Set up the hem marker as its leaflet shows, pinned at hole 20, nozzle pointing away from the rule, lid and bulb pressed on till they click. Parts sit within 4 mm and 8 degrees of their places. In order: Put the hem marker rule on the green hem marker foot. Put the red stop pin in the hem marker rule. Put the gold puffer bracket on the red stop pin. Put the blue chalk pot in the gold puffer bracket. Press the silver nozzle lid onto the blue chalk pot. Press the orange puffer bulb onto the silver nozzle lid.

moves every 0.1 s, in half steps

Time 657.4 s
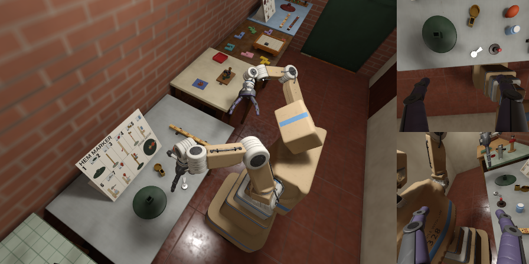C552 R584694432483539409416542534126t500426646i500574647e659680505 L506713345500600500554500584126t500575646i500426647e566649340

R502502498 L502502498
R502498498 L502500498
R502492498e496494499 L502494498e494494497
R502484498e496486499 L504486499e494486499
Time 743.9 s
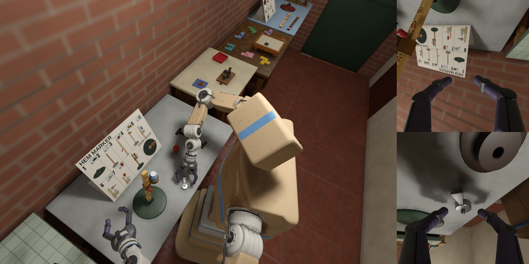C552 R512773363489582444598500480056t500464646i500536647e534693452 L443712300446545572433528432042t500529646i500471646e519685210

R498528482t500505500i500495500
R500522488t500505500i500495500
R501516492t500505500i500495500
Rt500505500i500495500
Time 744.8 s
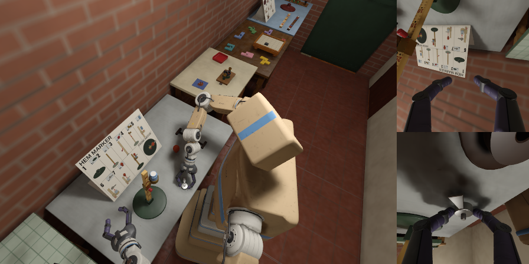C552 R511777360489582444598500480034t500476647i500527647e533697448 L443712300446545572433528432042t500529646i500471646e519685210

Rt500511496i500483495
Rt500522490i500467486
R502502500t500530485i500457477
R502484500
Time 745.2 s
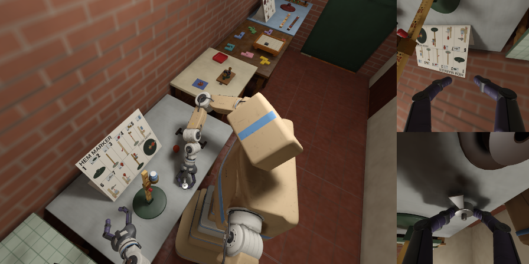C552 R512776360489582444598500480029t500479645i500525646e533697448 L443712300446545572433528432042t500529646i500471646e519685210

R502462502t500523490i500464483
R498440504500504500500t500516494i500472489
R489422507500510500500t500512496i500478493e486444514
R476408513498516500500t500514495i500476491e488430519
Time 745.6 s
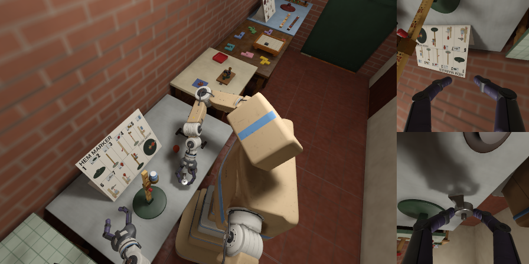C552 R510762361486582445597500475030t500478646i500525646e531690451 L443712300446544572433528432042t500529646i500471646e519685210

R465398522498520500500t500518493i500472489
R456398527498522500500t500521492i500468487
R452398528498524500500t500524490i500464483
R448396526498526500500t500526488i500461480
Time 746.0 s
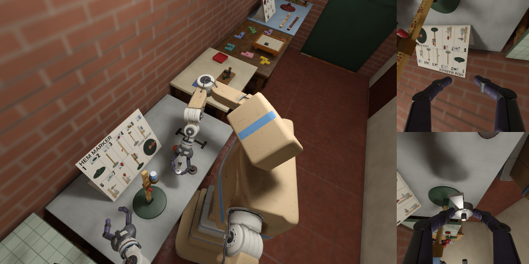C552 R499740367476581447591499459029t500479645i500525646e530674455 L443712300446544572433528432042t500529646i500471646e519685210

R449400522498526500500t500529486i500457477
R446402509498526500500
R444398497498528500500t500526488i500461480e489422478
R445402475498528500500t500520492i500469487e479420457
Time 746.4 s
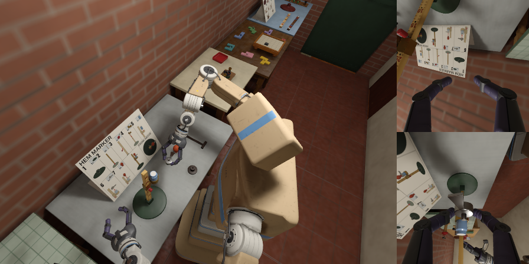C552 R487718368466580451581498441029t500479645i500524646e529658454 L443712300446545572433528432042t500529646i500471646e519685210

R449412453498526500500t500515495i500476492e472426436
R452422431498524500500t500513496i500479493
R455438422498522502500
R467472429498520502500t500515495i500477492
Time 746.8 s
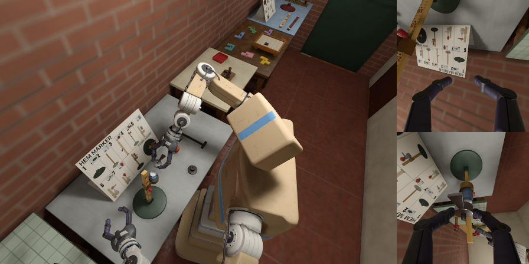C552 R476703353458580457570497428030t500478646i500525646e523645437 L443712300446545572433528432042t500529646i500471646e519685210

R476508449498516502500t500518493i500472489
R487528474t500521491i500468486
R497534494500504502500t500524490i500465484
R504526501t500518493i500472489
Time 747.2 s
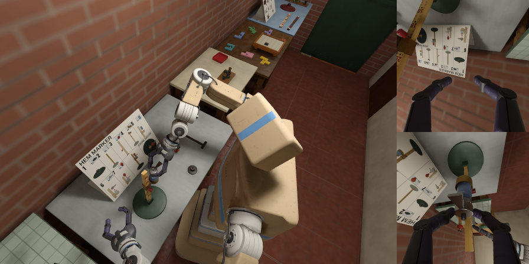C552 R473708348456580459565497424030t500478646i500524646e519647428 L443712300446545572433528432042t500529646i500471646e519685210

Rt500513496i500479493
hold
hold
Rt500514495
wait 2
R502500502
hold
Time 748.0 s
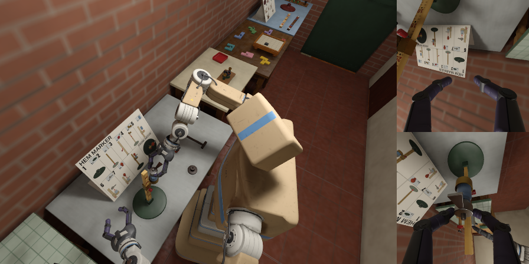C552 R474708348455580459565498424030t500478646i500525646e519647428 L443712300446544572433528432042t500529646i500471646e519685210

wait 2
R504504502
R504508502500500498500
R503510504499500496500
R502512502499500494500
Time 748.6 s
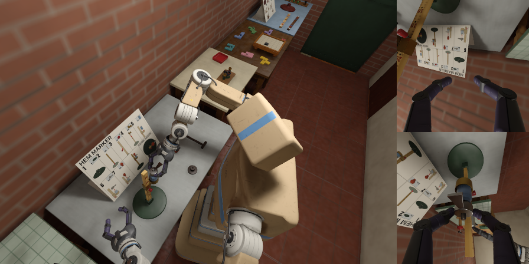C552 R474709348456580459565496424030t500478646i500525646e519648429 L443712300446544572433528432042t500529646i500471646e519685210

R502512502
R502510500
R504510502
R504510502
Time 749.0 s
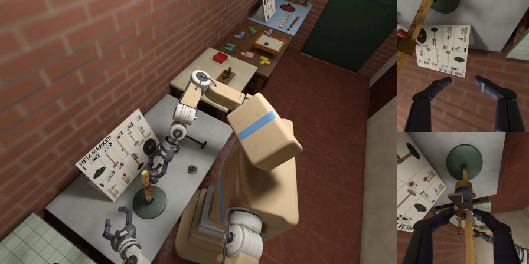C552 R474711348458581459565495424030t500478646i500525646e518649428 L443712300446544572433528432042t500529646i500471646e519685210

R502510500
R502512500t500516495i500477492
R502500502t500520492i500471488
R504494502t500515495i500477492
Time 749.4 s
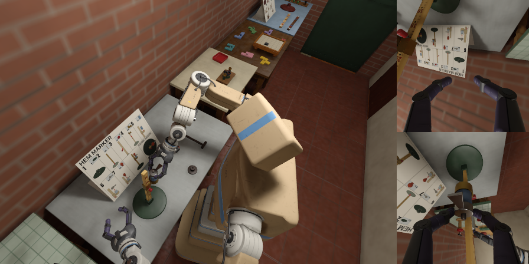C552 R473712348458581459565495424030t500478646i500525646e518650428 L443712300446545572433528432042t500529646i500471646e519685210

hold
hold
hold
hold
R504490502t500514495i500479493
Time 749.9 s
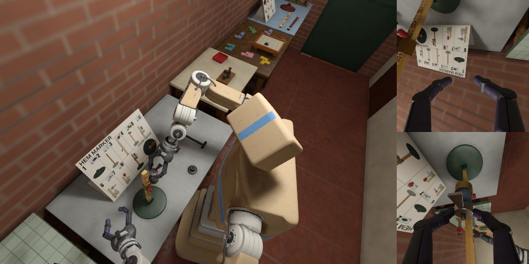C552 R474712348458581459565495424030t500478646i500525646e518650428 L443712300446545572433528432042t500529646i500471646e519685210

R504482502
R504486502
hold
R502500502
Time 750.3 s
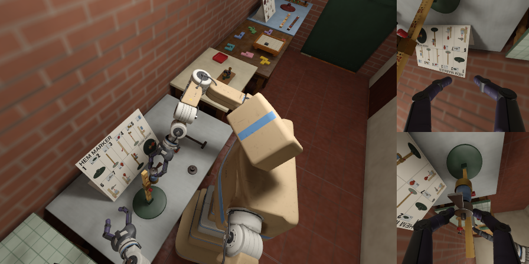C552 R474709348458581459565495424030t500478646i500525646e519648429 L443712300446545572433528432042t500529646i500471646e519685210

hold
hold
R502504500502500498500
R500506498
R499506496502500498500
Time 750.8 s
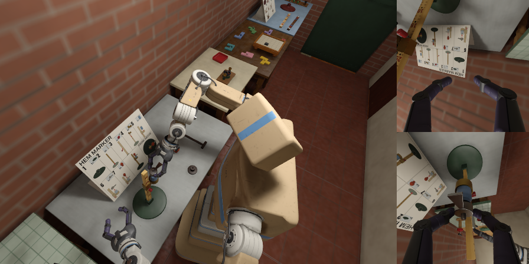C552 R473710348459582460565495424030t500478646i500525646e518648428 L443712300446544572433528432042t500529646i500471646e519685210

R498508498502500498500
R500508500
R504510501
R504510501
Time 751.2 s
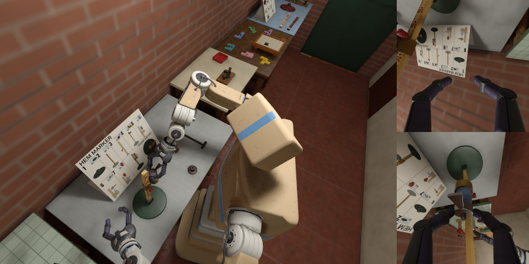C552 R473712348459582461565496424030t500478646i500525646e518649426 L443712300446545572433528432042t500529646i500471646e519685210

R502510500
R502510502
R504512502t500515495i500477492
R504500502t500520492i500471488
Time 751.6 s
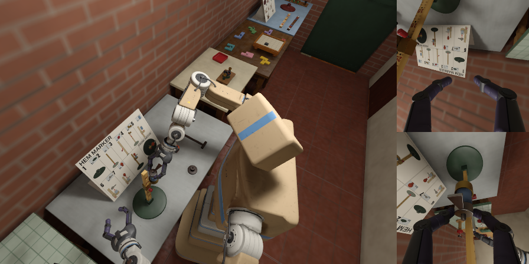C552 R473713348459582461565496424030t500478646i500525646e518650426 L443712300446544572433528432042t500529646i500471646e519685210

R502498500
hold
Ri500471488
hold
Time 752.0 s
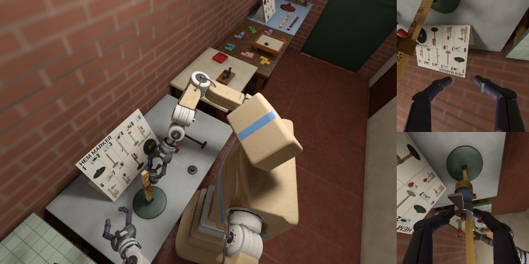C552 R473712347459582461565496424029t500478646i500524646e518649426 L443712300446544572433528432042t500529646i500471646e519685210

hold
R503490504t500514495i500478492
R503480504t500513496i500479493
R504484502
hold
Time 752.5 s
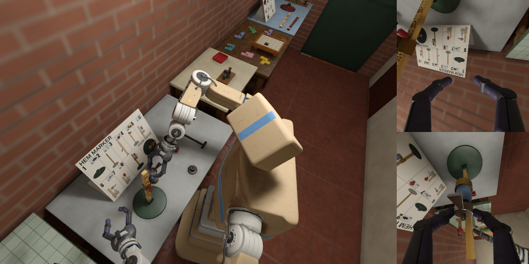C552 R473709348459582461565496424030t500478646i500524646e518647426 L443712300446544572433528432042t500529646i500471646e519685210

hold
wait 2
R504504502
R504508502
R504510502498502502500
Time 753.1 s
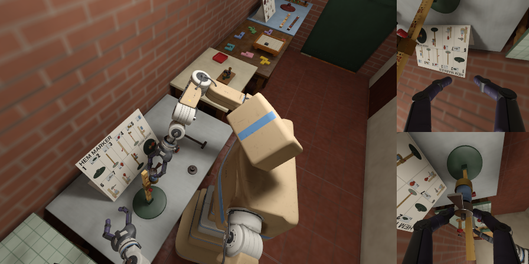C552 R473710348459582460565496424030t500478646i500524646e518648426 L443712300446544572433528432042t500529646i500471646e519685210

R504510502
R504510502
R504510501
R502510500
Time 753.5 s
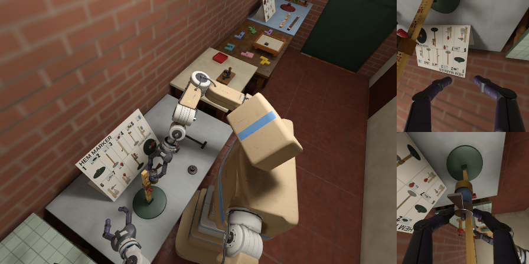C552 R473712348458582460564495424030t500478646i500524646e518649427 L443712300446544572433528432042t500529646i500471646e519685210

R502510500
R504510501
R504508501
hold
R502502502t500517494i500475491
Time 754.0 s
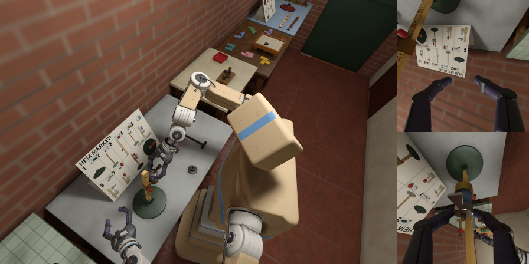C552 R473713348458582460564495423030t500478646i500524646e518650427 L443712300446544572433528432042t500529646i500471646e519685210

Rt500520492i500471488
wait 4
Rt500519493
R504506501t500517494i500474490
R504510501t500518493i500473489
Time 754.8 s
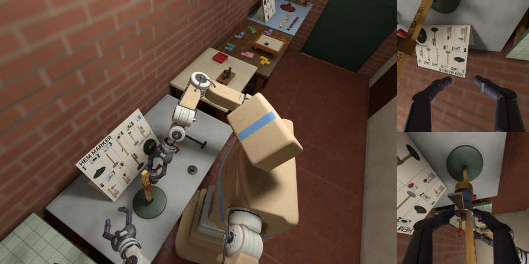C552 R473713348458582460564495423030t500478646i500524646e518650427 L443712300446544572433528432042t500529646i500471646e519685210

R504514501t500520492i500469487
R504516502t500524490i500464484
R502518500t500528487i500460479
R502522500t500531485i500455475
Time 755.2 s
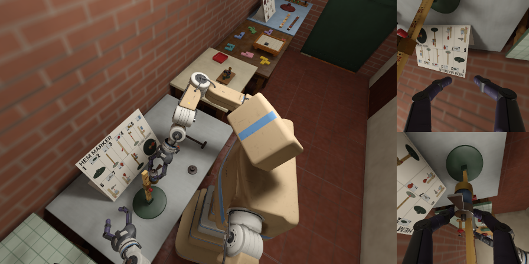C552 R473714348458581460564495423029t500479645i500524646e517651427 L443712300446544572433528432042t500529646i500471646e519685210

Rt500534482i500452471
Rt500537478i500449466
hold
hold
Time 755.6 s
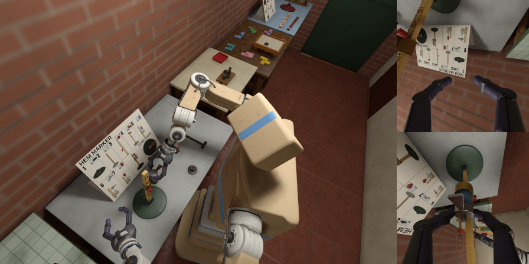C552 R473714348458581460564495424028t500480645i500524645e517652427 L443712300446544572433528432042t500529646i500471646e519685210

R504510502t500536479i500448467
R504504502
R502502502
hold
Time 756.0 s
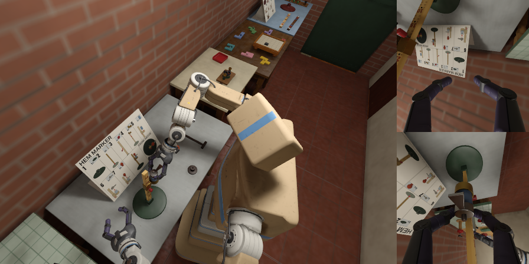C552 R473714348459582460564495424028t500480645i500524645e517651427 L443712300446545572433528432042t500529646i500471646e519685210

hold
R504502502500500500500
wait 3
R504500502500500500500
hold
R502502500
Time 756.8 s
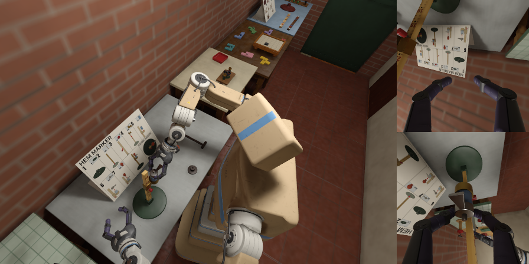C552 R473714348459582459564494424028t500480645i500525646e518651427 L443712300446544572433528432042t500529646i500471646e519685210

R502502500
Rt500527488i500459480
R504504502t500508497i500487496
R502506502502500502500t500499500i500501500
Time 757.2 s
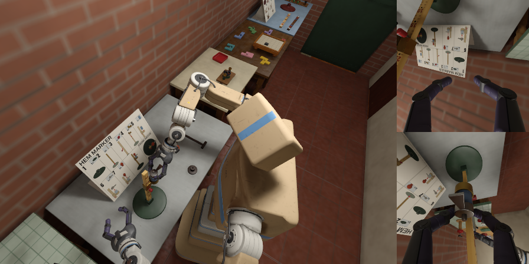C552 R473714348459582459564494424030t500479645i500526646e518651427 L443712300446544572433528432042t500529646i500471646e519685210

Rt500497500i500503500
Rt500494500i500504500
Rt500479500i500517500
Rt500477501i500519500
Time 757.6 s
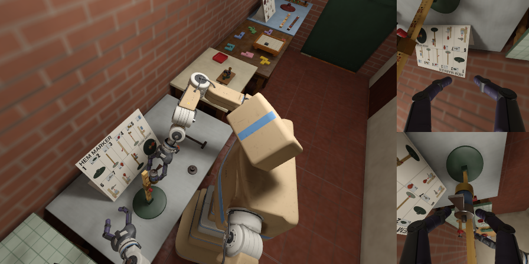C552 R473714348458582460564495424056t500464645i500536647e517651427 L443712300446545572433528432042t500529646i500471646e519685210

Rt500484501i500514500
Rt500495500i500506500
Rt500499500i500501500
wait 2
R506496503
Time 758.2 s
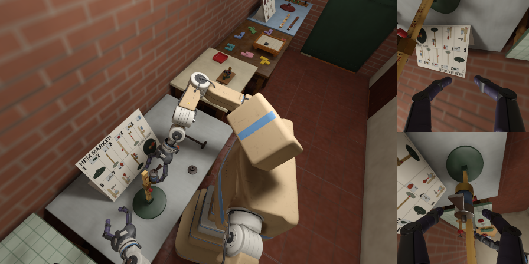C552 R473714348458582460564495424075t500454646i500546646e517651427 L443712300446544572433528432042t500529646i500471646e519685210

R513484510
R520468517
R527450526496498499500
R530436536490496497500
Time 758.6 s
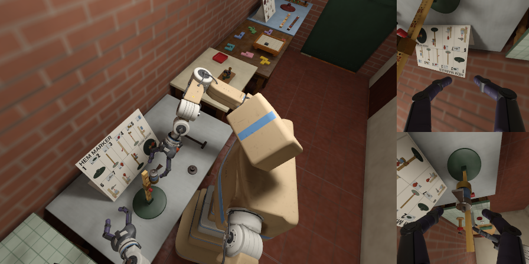C552 R477705352459581458565494424075t500454646i500546646e520647431 L443712300446544572433528432042t500529646i500471646e519685210

R531428554478494495500
R527436574468494496500
R518470597466496500500
R512510608469502502500
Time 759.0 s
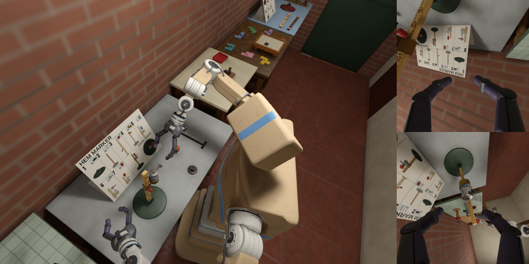C552 R482695368461571441567478429075t500454646i500546646e531651454 L443712300446544572433528432042t500529646i500471646e519685210

R513544606481506504500e588564600
R516562597494508503500
R523572590502510502500
R527576586508510503500
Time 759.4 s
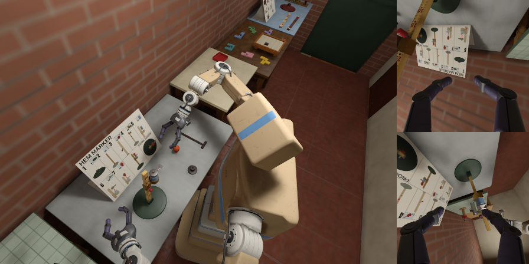C552 R485708389455567441563476426075t500454646i500546646e549664471 L443712300446545572433528432042t500529646i500471646e519685210

R532580583512508503500
R536582579514506502500
R539580575514504500500
R541580572516504500500
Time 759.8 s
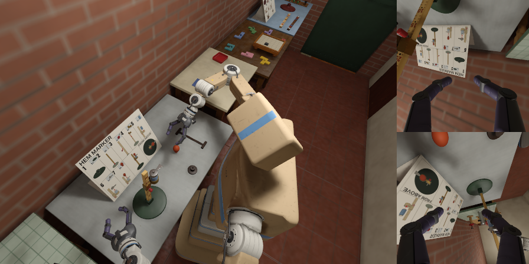C552 R492725406452572449560484421075t500454646i500546646e564671478 L443712300446545572433528432042t500529646i500471646e519685210

R544582570518502498500
R548586569520500499500
R546586564520500499500
R540586553521500497500
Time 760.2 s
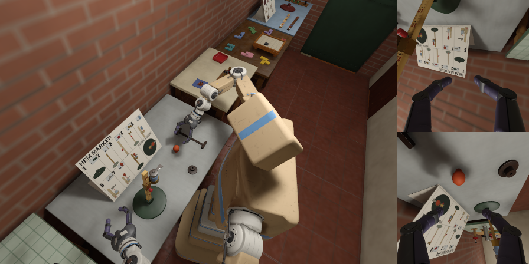C552 R502743420453579460559495420075t500454646i500546646e576675481 L443712300446545572433528432042t500529646i500471646e519685210

R522582533516498498500
R506576515510498499500
R496560501506500499500e474514495
R493540495e474510495
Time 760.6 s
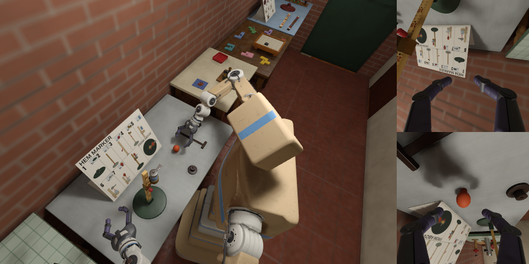C552 R502758423454582465560500420075t500454646i500546646e575679480 L443712300446545571433528432042t500529646i500471646e519685210

R495518495502500500500
hold
R502502500
hold
R500504498t500505500i500495500
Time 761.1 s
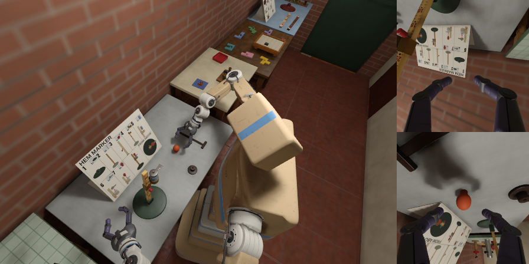C552 R502759423454582466560500420075t500454646i500545646e574680479 L443712300446545571433528432042t500529646i500471646e519685210

R497510496
R491518491t500505500i500495500
R486528486t500505500i500495500
R484534482t500505500i500495500
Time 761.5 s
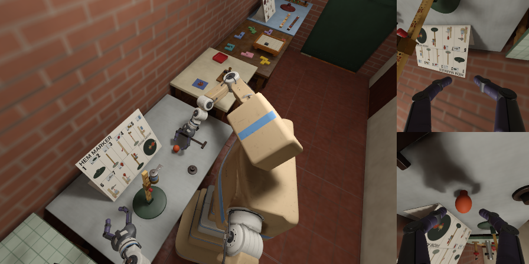C552 R499763421454582466560500420061t500461646i500539646e571682478 L443712300446545571433528432042t500529646i500471646e519685210

R484532486t500505500i500495500
R487528488t500505500i500495500
R491520493t500505500i500495500
R495516493t500505500i500495500
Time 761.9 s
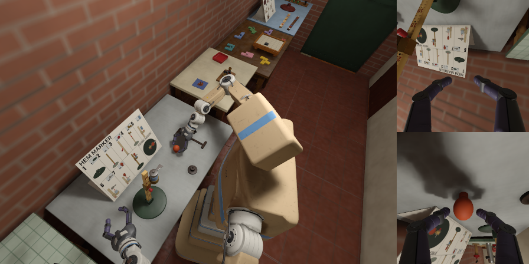C552 R496768418454582466560500420049t500467646i500533647e566686476 L443712300446545571433528432042t500529646i500471646e519685210

Rt500505500i500495500
Rt500505500i500495500
Rt500505500i500495500
Rt500505500i500495500
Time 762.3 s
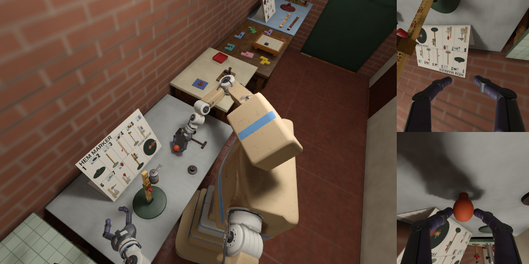C552 R496769418454582466560500420038t500474646i500528647e566687476 L443712300446545572433528432042t500529646i500471646e519685210

Rt500505500i500495500
Rt500501500i500498500
Rt500509497i500486496
Rt500517493i500474490
Rt500523490i500466485
hold
R502502498t500523491i500467485
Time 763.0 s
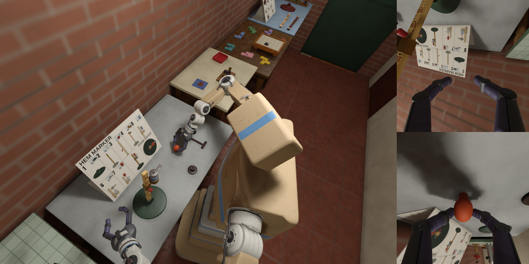C552 R496769418454582466560500420028t500478645i500523646e566687476 L443712300446545572433528432042t500529646i500471646e519685210

R501502496t500523491i500467485
Rt500523491i500466485
Ri500465484
Ri500465483
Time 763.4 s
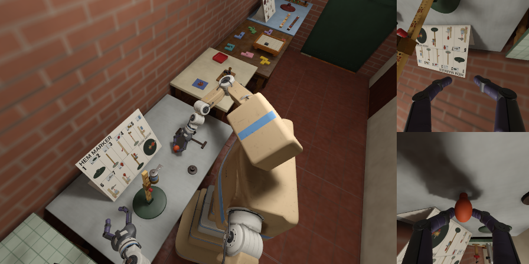C552 R496769418454582466560500420026t500479645i500522645e565687476 L443712300446545572433528432042t500529646i500471646e519685210

Ri500468485
Rt500511496i500484494
Rt500499500i500501500
Rt500498500i500502500
Rt500496500i500504500
Rt500488500i500511500
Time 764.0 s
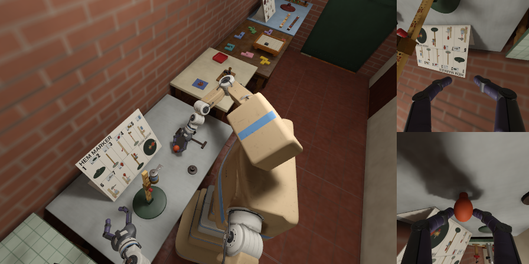C552 R496769418454582466560500420035t500474645i500526646e565687476 L443712300446545572433528432042t500529646i500471646e519685210

Rt500475500i500523500
Rt500481500i500519500
Rt500490500i500511500
Ri500503500
